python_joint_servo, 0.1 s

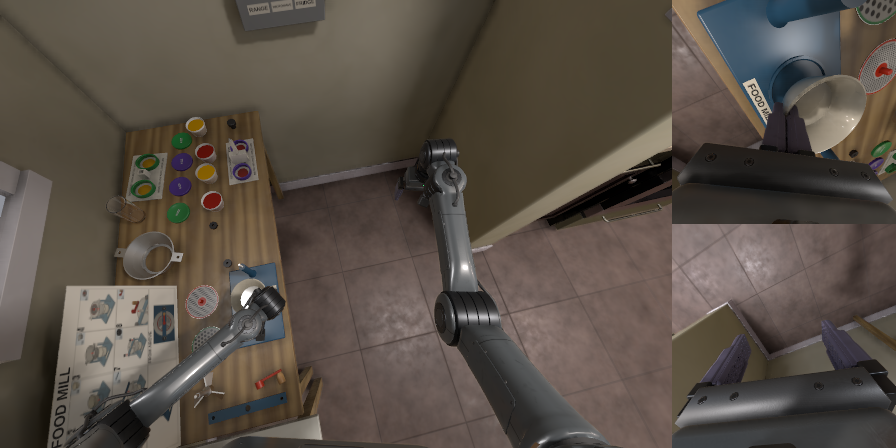R joints 32 -1 -1 63 -5 -95 7, 608 -220 270, 0 0 -100, 0 100 0, 94. L joints -8 28 -42 93 3 -77 28, 289 242 83, 8 30 -95, 25 92 31, 6. Torso joints 729. Base. Camera 216 2 1013, 36 2 -93, 4 -100 0
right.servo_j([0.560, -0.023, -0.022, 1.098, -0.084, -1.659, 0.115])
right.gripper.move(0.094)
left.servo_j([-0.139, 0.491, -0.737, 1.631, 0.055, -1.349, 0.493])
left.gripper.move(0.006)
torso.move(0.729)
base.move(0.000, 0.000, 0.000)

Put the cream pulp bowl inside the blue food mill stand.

left.servo_j([-0.135, 0.497, -0.754, 1.629, 0.065, -1.348, 0.500])
left.gripper.move(0.000)
